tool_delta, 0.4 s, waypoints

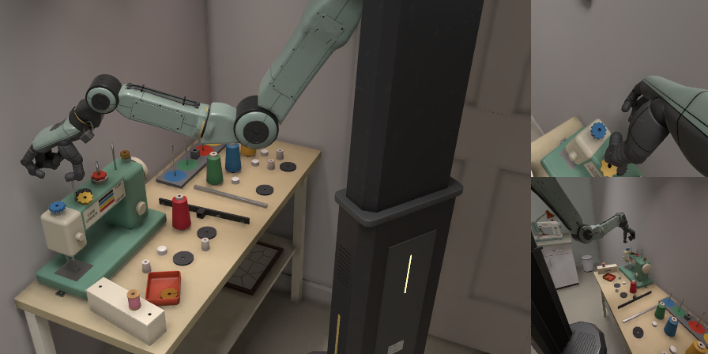R -498 788 1231, -9 100 0, -99 -9 7, 28, tips 22 23 129, 22 90 131, 8 52 89, -14 48 80. Base. Camera 1102, 0 54 84, 100 0 0

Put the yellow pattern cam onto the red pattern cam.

R447461497479499547501t500500500i500500500m500500500r500500500 B500500500
